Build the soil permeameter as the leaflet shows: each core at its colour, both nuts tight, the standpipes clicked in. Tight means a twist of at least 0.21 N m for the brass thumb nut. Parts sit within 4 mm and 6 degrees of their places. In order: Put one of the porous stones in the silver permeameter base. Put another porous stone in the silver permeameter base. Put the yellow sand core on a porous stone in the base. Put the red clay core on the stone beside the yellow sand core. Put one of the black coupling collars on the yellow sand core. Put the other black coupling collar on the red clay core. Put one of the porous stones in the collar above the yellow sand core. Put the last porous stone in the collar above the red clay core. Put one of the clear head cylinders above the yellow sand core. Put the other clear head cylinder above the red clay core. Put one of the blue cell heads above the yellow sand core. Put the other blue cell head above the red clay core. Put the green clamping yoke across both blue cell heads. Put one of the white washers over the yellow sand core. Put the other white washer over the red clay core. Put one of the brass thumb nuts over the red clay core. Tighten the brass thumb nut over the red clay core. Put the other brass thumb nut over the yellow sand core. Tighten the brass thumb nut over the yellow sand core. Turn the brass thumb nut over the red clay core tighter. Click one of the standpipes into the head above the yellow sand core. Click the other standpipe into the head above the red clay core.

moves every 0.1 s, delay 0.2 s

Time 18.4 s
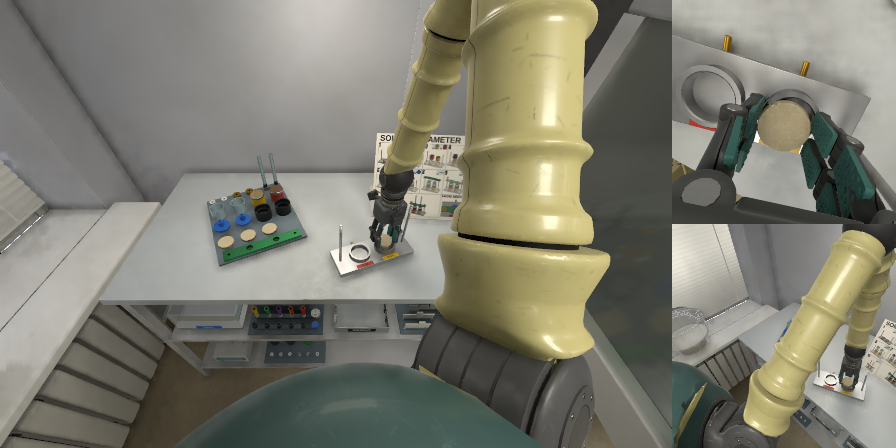C545 R539659391500600499593500537050e550486360 E461545

R503503501
R503503500
R502503500
R501503500500501500500
R500503500
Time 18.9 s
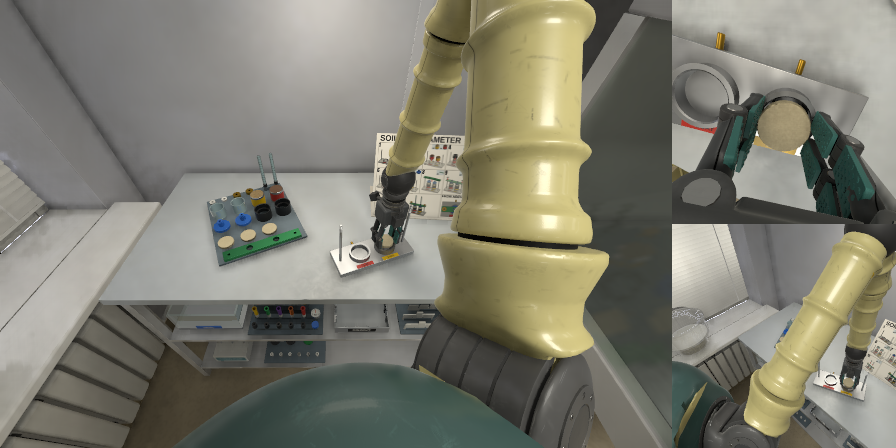C545 R541661391500600500593500537050e550487361 E461545

R499504500
R499504500
R500503500
R500502499
R500501499500500500515
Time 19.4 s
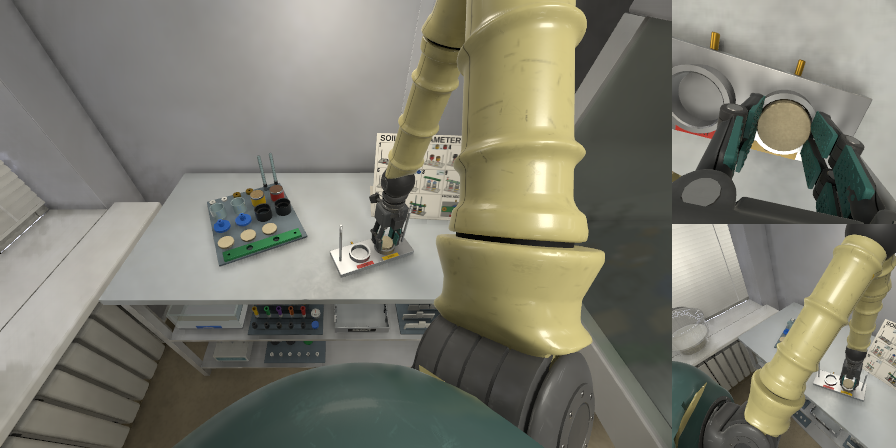C545 R541663392500600500593500536050e550489363 E461545

R500500499500500500510
hold
hold
hold
hold
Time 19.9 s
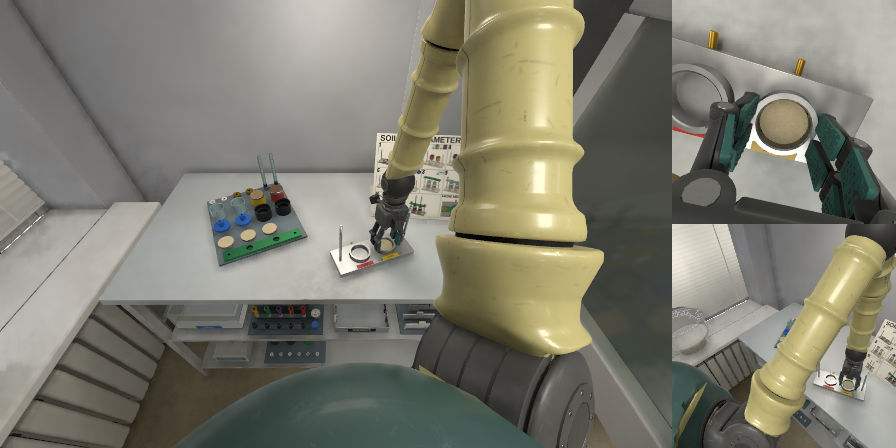C545 R541663392500600500593500536060e549489363 E461545

R497493500
R493486501
R479479504
R465477507
R454481509
R449486510
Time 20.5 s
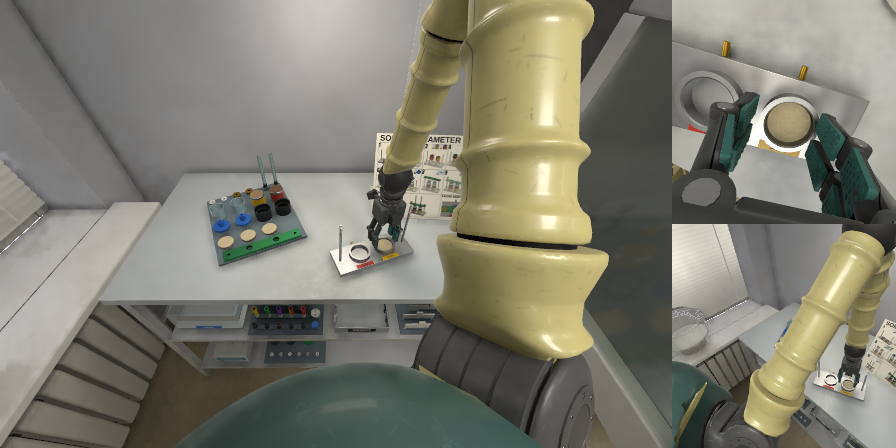C545 R537658393499600500593500536060e547485359 E461545

R448491511
R448494511
R447496512
R447497511
R446498511
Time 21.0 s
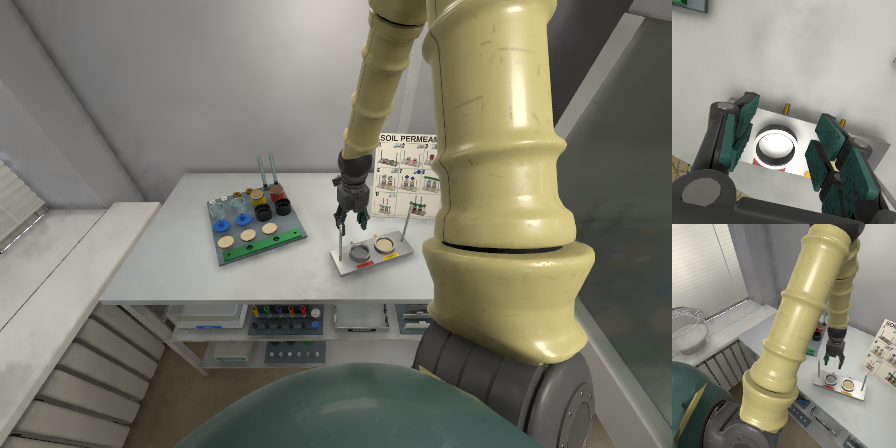C545 R510651398500600500593500536060e529482356 E461545

R447500511
R447501511
R448502512
R447503512e472515504
R447505511
